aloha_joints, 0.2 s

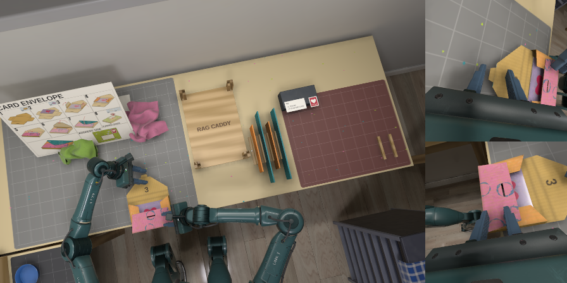R joints 85 38 -97 119 -87 39 -19, 363 34 834, -2 71 -70, 100 7 4, 30. L joints 66 25 -53 62 -83 95 -48, 544 106 825, -22 -59 -78, -95 -6 31, 40. Torso joints 267. Base. Camera 440 -162 2092, 16 -2 -99, -15 -99 0
[1.157, 0.441, -0.928, 1.090, -1.447, 1.653, -0.837, 0.36, 1.490, 0.666, -1.698, 2.079, -1.515, 0.673, -0.338, 0.27, 0.267, 0.000, 0.000, 0.000]

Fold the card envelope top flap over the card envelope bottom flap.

[1.141, 0.459, -0.925, 1.138, -1.443, 1.646, -0.812, 0.36, 1.491, 0.661, -1.705, 2.077, -1.535, 0.674, -0.329, 0.27, 0.267, 0.000, 0.000, 0.000]
